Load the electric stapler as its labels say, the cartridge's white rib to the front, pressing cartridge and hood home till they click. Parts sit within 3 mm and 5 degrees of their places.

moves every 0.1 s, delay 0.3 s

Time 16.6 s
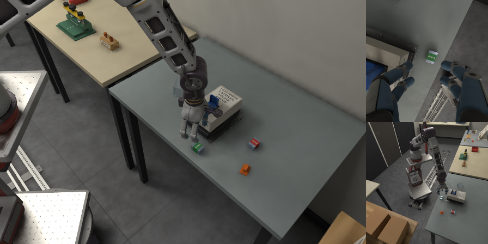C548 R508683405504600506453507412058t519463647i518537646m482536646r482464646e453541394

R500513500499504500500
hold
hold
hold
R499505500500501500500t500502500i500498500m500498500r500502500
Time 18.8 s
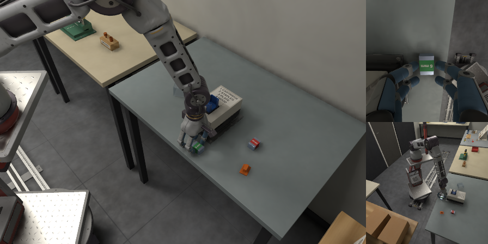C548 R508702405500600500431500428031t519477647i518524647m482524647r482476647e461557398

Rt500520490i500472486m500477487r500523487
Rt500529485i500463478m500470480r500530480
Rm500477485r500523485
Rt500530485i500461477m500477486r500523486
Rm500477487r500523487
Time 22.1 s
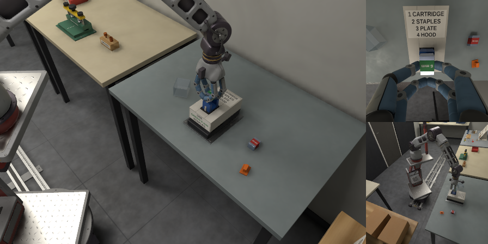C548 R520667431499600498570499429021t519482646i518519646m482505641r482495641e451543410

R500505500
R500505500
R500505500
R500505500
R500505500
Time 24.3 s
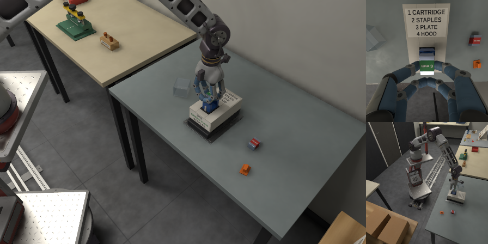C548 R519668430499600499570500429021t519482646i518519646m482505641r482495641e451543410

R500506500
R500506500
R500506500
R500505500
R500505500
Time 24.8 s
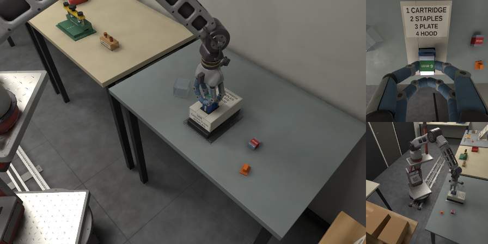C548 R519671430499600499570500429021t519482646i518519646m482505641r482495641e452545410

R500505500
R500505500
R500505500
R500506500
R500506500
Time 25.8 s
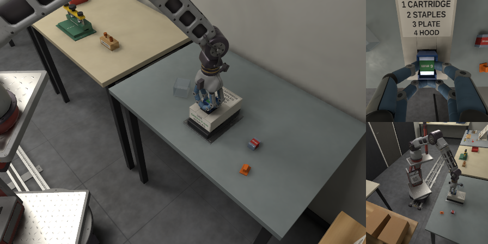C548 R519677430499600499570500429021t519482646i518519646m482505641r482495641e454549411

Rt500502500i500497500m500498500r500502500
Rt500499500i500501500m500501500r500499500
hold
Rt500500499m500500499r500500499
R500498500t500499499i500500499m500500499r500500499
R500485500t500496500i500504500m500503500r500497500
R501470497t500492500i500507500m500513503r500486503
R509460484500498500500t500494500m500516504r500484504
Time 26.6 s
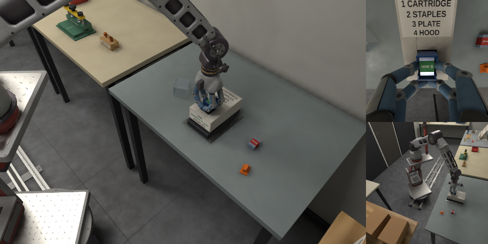C548 R519678430499600499570500429026t519479646i518521647m482507642r482493642e454550411

R518461469500496500500t500497500i500503500m500514504r500486504
R526474454500495500500t500501500i500499500m500509502r500491502
R530488446500495500500i500499500m500505501
R532498442500494500500
R532499442500493500500
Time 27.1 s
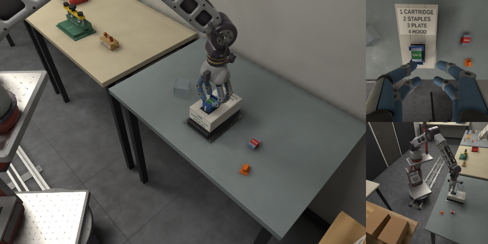C548 R524662422500600499573500431039t519473646i518528647m482522646r482477646e452542406

R532501442500493500500
R532506442500493500500
R529520448500493500500
R524535457500494499500
R515551473500494499500
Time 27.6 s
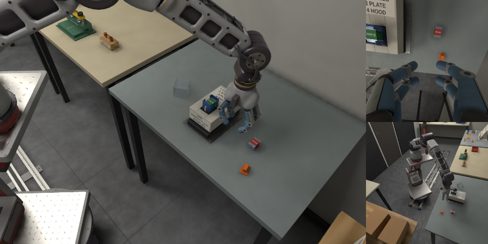C548 R541661392499600500580500440037t519474646i518527647m482526646r482474646e458550389

R507557487500495499500
R503554497
R501542500499498499500
R500524501
hold
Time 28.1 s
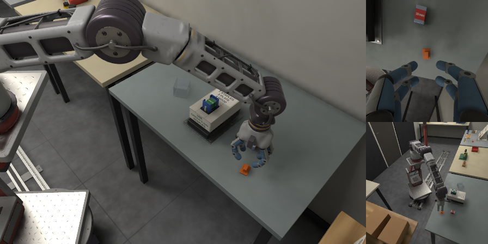C548 R550683376499600501586501449037t519474646i518527647m482526646r482474646e466573379

hold
hold
R499512500500501500500t500501500i500498500m500499500r500501500
R498524501500502500500t500504500i500495500m500496500r500504500
R498529501500502501500
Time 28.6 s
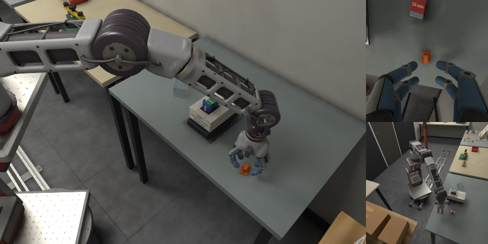C548 R550691376500600500586500450037t519474646i518527647m482526646r482474646e468581379

R499523500t500504500i500495500m500496500r500504500
R499514500500501500500t500504500i500495500m500496500r500504500
Rt500504500i500495500m500496500r500504500
Rt500504500i500495500m500496500r500504500
Rt500504500i500495500m500496500r500504500
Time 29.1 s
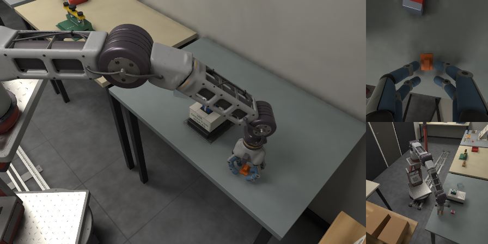C548 R549702377499600500585500448027t519478646i518521647m482522646r482478646e469590379

Rt500504500i500495500m500496500r500504500
Rt500504500i500495500m500496500r500504500
Rt500504500i500495500m500496500r500504500
Rt500504500i500495500m500496500r500504500
Rt500499500i500499500m500496500r500504500
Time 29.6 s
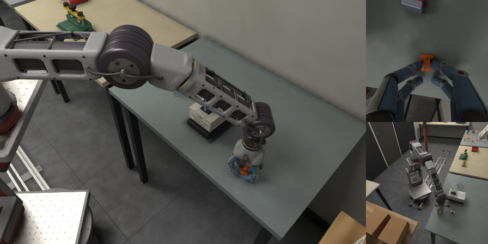C548 R549702377500600500585500447014t519485646i518514647m482516646r482484646e469590379

Rm500496500r500504500
Ri500500499m500496500r500504500
Rm500496500r500504500
Rm500496500r500504500
Rm500495500r500504500
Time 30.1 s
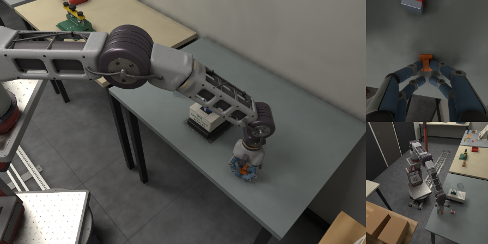C548 R549702377500600500585500447011t519485647i518512647m482511646r482489646e469590379

Rt500503499i500495498m500496498r500504498
Rt500511496i500485494m500486493r500514493
Rt500517493i500476488m500478487r500522487
Rt500518492i500475487m500476486r500524486
hold
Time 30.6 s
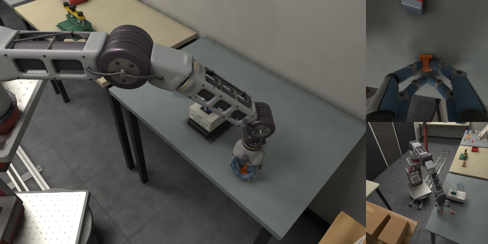C548 R549702377500600500585500447009t519486646i518511646m482506646r482493646e469590379

hold
R500484500
R500466500
R501447500500502500500
R500439501500504500500
R496433506501505500500
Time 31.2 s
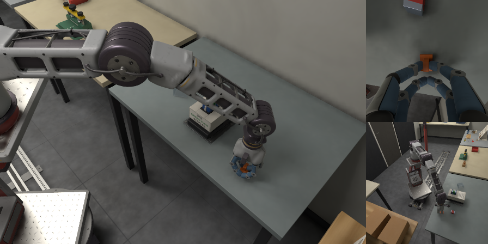C548 R549698377500600500585500447006t519488646i518510646m482505645r482495645e469589379

R492436514501505501500
R483451530501505501500
R475467546501506501500
R469484557501506501500
R469495560500506501500
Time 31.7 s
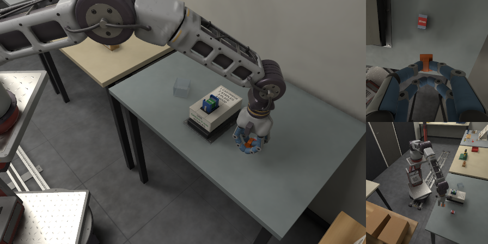C548 R547667381500600501581500441006t519488646i518510646m482505645r482495645e464563380

R467500561500506501500
R467500560501506500500
R468502558501505500500
R472507553501504501500
R480514538
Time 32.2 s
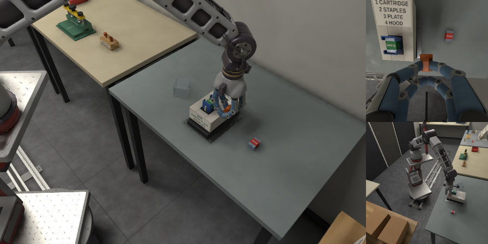C548 R531661410499600501574501433006t519488646i518510646m482505645r482495645e455545395

R489518521
R496513508
hold
R500500500
hold
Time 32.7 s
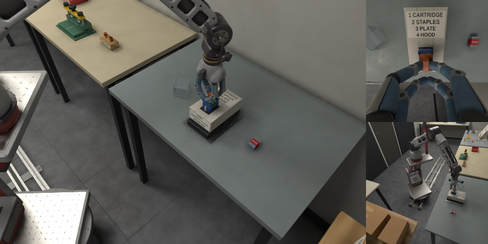C548 R520667430499600502571502429006t519488646i518510646m482505645r482495645e451542408

hold
R500502500500501499500
R501504499
R501505500
R500505500
R499505500
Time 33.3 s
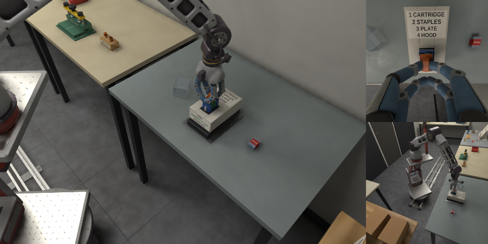C548 R520668430500600502570502429006t519488646i518510646m482505645r482495645e451543409

R500505500
R500506500
R500506500
R500506500
R500505500
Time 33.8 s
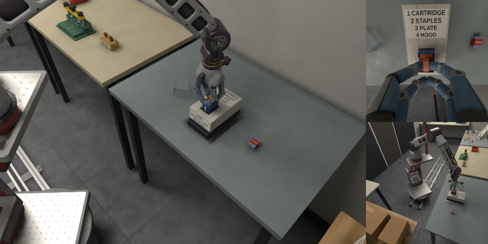C548 R520670430500600502570502429006t519488646i518510646m482505645r482495645e452544409

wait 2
R500501500t500509496i500487495m500488494r500512494
R500500500t500500501i500499500m500499500r500501500
Rt500499500i500501500m500501500r500499500
hold
Rt500500499i500500499m500500499r500500499
R500498500500499500500t500499499i500501499m500501499r500499499
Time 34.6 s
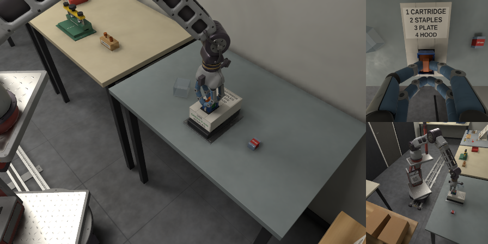C548 R520672430500600502570502429008t519486647i518511646m482506646r482494646e453546409

R500487500500497500500t500495500i500505500m500504500r500495500
R499476502501495500500t500490500i500510501m500512501r500488501
R497471509503488501500t500488501i500512501m500516501r500484501
R494474519505480502500t500488501i500513501m500517501r500484501
R491481530507472502500t500489500i500512500m500515500r500485500
R488488538508467502500t500489500i500512500m500514500r500486500
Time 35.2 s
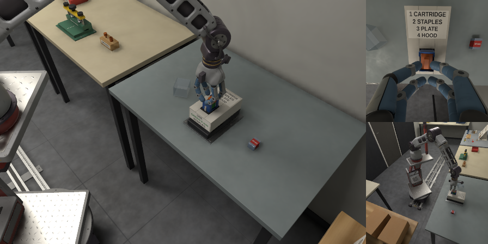C548 R520667430500600503573502432019t519481646i518516646m482511646r482488646e451543408

R487495541509463502500t500489500i500512500m500513500r500487500
R487499541510461503500t500489500i500512500m500513500r500488500
R488500540510460503500t500489500i500512500m500512500r500488500
R489501540510460502500t500489500i500512500m500512500r500488500
R488502539510460502500t500488500i500512500m500512500r500488500
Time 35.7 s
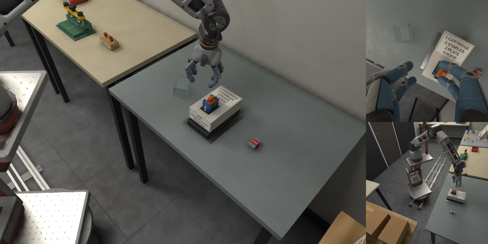C548 R515658446492599513597511476055t519463647i518534647m482533647r482466646e448540413

R489506538510461503500i500510500m500510500r500490500
R489514536510461503500
R489523532510461503500t499500500
R490532525510461503500
R493539517509463502500
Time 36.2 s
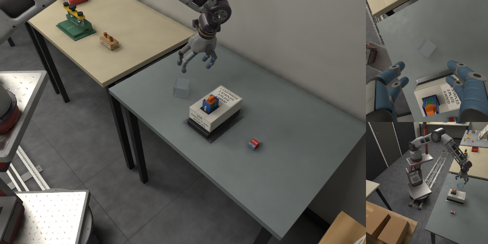C548 R508659467476595519587513547089t519446647i518551647m482551647r482449647e450550422

R495541509508468502500
R497539504507474501500
R499536501505483501500
R498531501503490501500
R499518500501496500500
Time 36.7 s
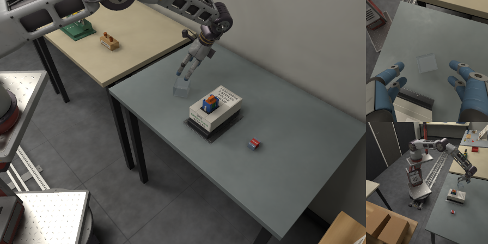C548 R503675478460591512538504592092t518446647i518554647m482554647r482446647e454574431

R500506500
hold
R500500500
R499500500500500499500
R495498502498500493500
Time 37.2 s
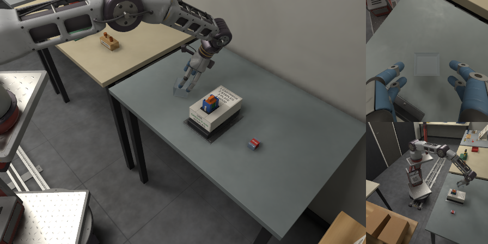C548 R502688478457590509521500598092t518446647i518554647m482554647r482446647e456587433

R490495503496500485500
R485492504494501476500
R484492503493501471500
R483493504493500471500
R485495504493500474500
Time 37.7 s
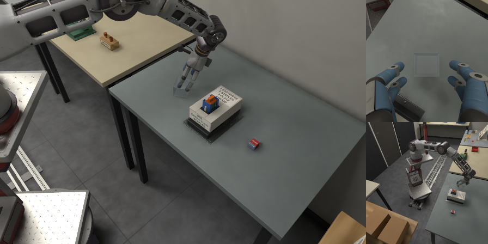C548 R500687479466594507522500598092t518446647i518554647m482554647r482446647e453577435

R487496503494501476500
R488497504495501478500
R488499504495501480500
R489502503495500482500
R493508502497500485500
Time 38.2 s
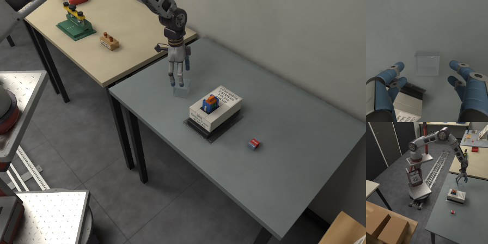C548 R494684480514599496523501597092t518446647i518554647m482554647r482446647e437551443

R499516501498500490500
R502514500499501495500
R501506500
R500500500500500499500
hold
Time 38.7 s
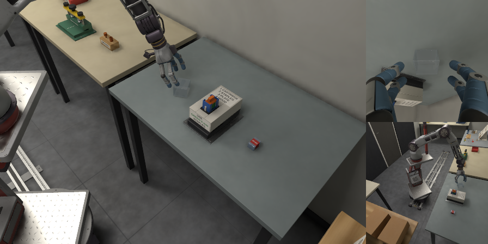C548 R490687481540591490523500597092t518446647i518554647m482554647r482446647e430550451

hold
hold
hold
R501500499
hold
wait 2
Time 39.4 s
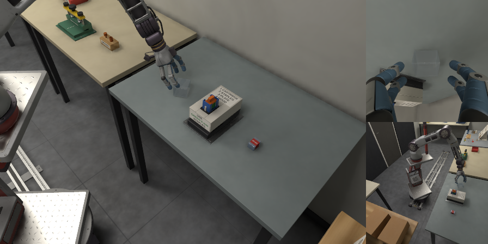C548 R491689481542590490524500597092t518446647i518554647m482554647r482446647e430551452

R505513498499500499500t500505500i500497500m500497500r500503500
R509525496499500498500t500509500i500494500m500494500r500507500
R510530496t500511500i500491500m500490500r500510500
R508524497500500499500t500509500i500489500m500489500r500511500
R505515499i500488500m500488500r500512500
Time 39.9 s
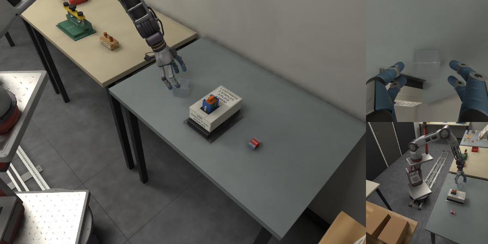C548 R491690481543590489524500597091t518447647i518554647m482554647r482447647e430553452

Rt500504500i500488500m500488500r500512500
Rt500504500i500489500m500489500r500510500
Rt500506500i500501500m500501500r500499500
Rt500508499i500489498m500489498r500513498
Rt500524495i500466490m500465490r500536490
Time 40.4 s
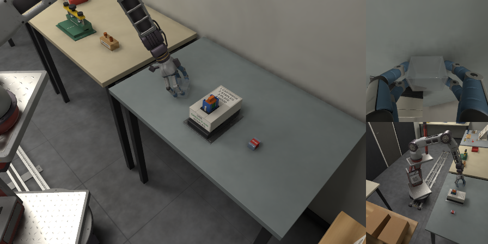C548 R495700479544589489524501597065t518459647i518540647m482540647r482460647e434562454

Rt500537487i500445475m500446475r500554476
Rt500541484i500443471m500443471r500557472
Ri500444472m500444472
hold
hold
R500499501
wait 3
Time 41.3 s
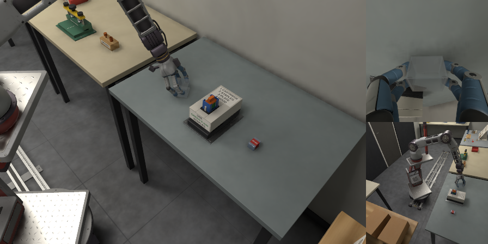C548 R495700479544589489524501597059t518463646i518538646m482538646r482462646e434562454

R500488500499499500500
R500475500497497501500
R500466501493493504500
R500466500488488507500
R501462500483482510500
R501459501480478512500
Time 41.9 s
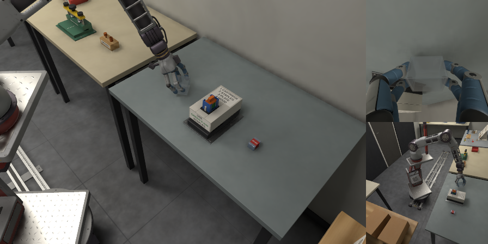C548 R495695480544589488522502598059t518463646i518538646m482538646r482462646e433558453

R500459502478476514500
R500461501477475514500
R502462499477475514500
R503464496476475513500
R506468492476475513500
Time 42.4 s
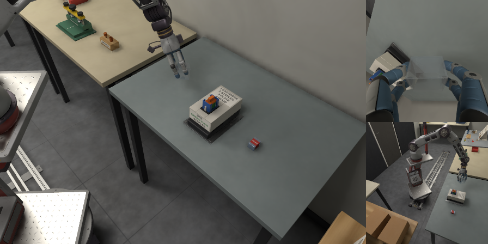C548 R495675480534590474487532594059t518463646i518538646m482538646r482462646e429549451

R509472486476475514500
R512479480477475514500
R513485476477475514500
R515491473477475513500
R517496471476475513500
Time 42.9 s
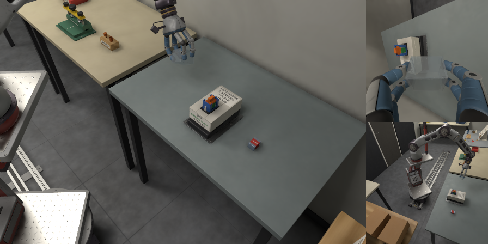C548 R497657476530582452441556558059t518463646i518538646m482538646r482462646e427548452

R517500470476474513500
R517501469477474513500
R517501468477475513500
R518501467477475513500
R519502465477476513500
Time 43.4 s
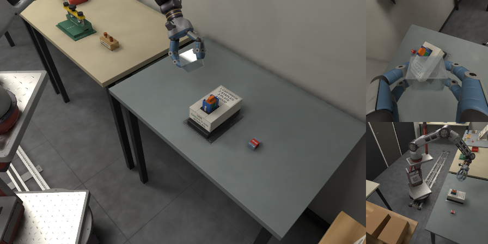C548 R506653461538567436413550501059t518463646i518538646m482538646r482462646e431550451

R519502464478477513500
R518505465481479511500
R515508470485483509500
R511513479490489505500
R506517489495494503500
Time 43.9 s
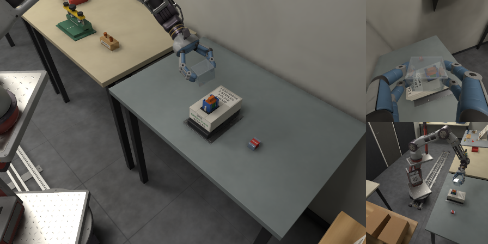C548 R516653444553550432417517447059t518463646i518538646m482538646r482462646e435550446

R502512496498497501500
hold
hold
R502505499
R504511498501499501500
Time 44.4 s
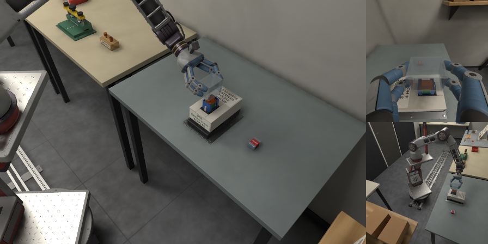C548 R521659434562545435428500431059t518463646i518538646m482538646r482462646e440553442

R504516498
R501518499
R500521500
R500522500
R500520500
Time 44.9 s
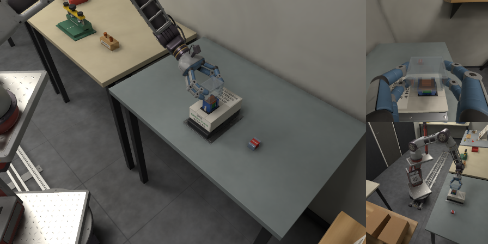C548 R522663434562546436428500430059t518463646i518538646m482538646r482462646e441556442

R500517500
R500513500
R500510500
R500507500
R500507500
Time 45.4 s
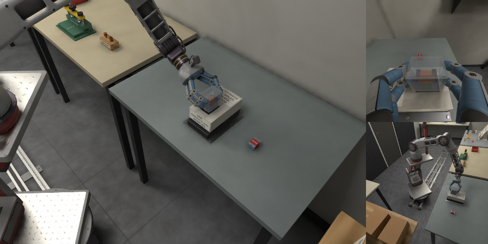C548 R522673434562546436428500430059t518463646i518538646m482538646r482462646e443564444

R500507500
R500509500
R500510500
hold
hold
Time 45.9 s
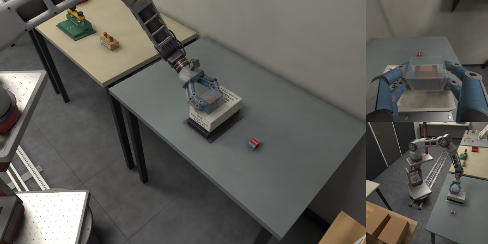C548 R522676434562545436428500430059t518463646i518538646m482538646r482463646e444567444

R500510500
R500511500
R500512500
R500513500
hold
R500513500501499501500
hold
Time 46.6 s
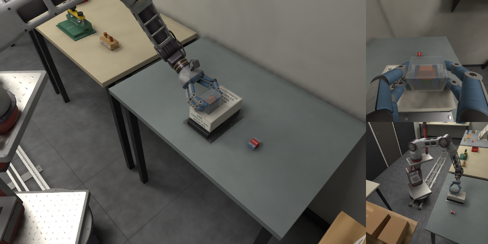C548 R522676434562545436428500431059t518463646i518538646m482538646r482463646e444568444

hold
R500507500t500530490i500454483m500454483r500544483
R500501500t500511498i500483497m500483497r500516497
R500500500t500499500i500500501m500500501r500500501
hold
Ri500500501m500500501r500499500
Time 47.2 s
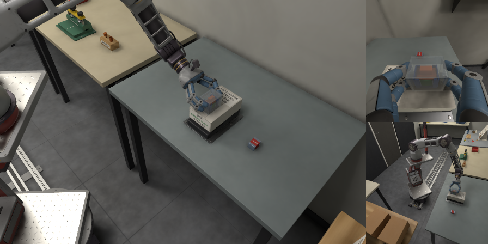C548 R522676434562545436428500430059t518463646i518538646m482538646r482463646e444567444

R499499501t500499500i500499500m500499500
R494492506t500498500i500501500m500501500r500498500
R488482512t500493500i500505499m500506499r500494500
R483468518t500490500i500509499m500509499r500490500
R482459519t500490500i500510500m500510500r500489500
